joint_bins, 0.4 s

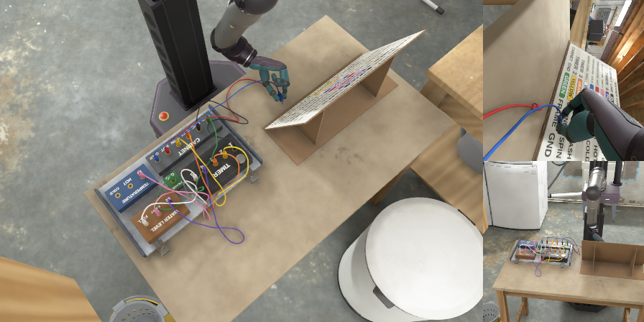R joints 3 89 -1 118 -23 -91 -74, 446 39 36, 77 -28 -57, 38 92 6, 1, tips 14 35 125, 16 57 126, 7 44 67, -10 42 59, -21 40 54. Torso joints 864. Base. Camera 930 -433 1149, -33 21 -92, 63 77 -5

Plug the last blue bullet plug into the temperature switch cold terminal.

127 108 128 150 129 125 127 0 128 128 128 128 128 128 128 128 128 128 128 128 128 128 128 128 128 128 128
